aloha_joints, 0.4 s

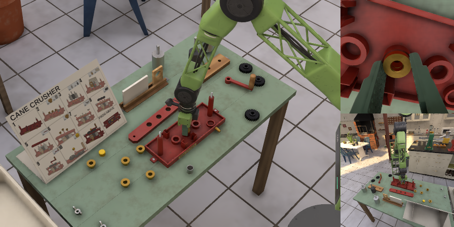R joints 4 48 119 0 14 -2, 754 -49 28, 0 0 -100, -2 -100 0, 33. Torso joints 716. Base. Camera 538 1164 1499, 15 -65 -74, -97 -23 1
[0.070, 0.834, 2.068, -0.008, 0.239, -0.039, 0.31, 0.716, 0.000, 0.000, 0.000]

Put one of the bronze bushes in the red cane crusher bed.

[0.070, 0.835, 2.068, -0.009, 0.238, -0.038, 0.46, 0.716, 0.000, 0.000, 0.000]
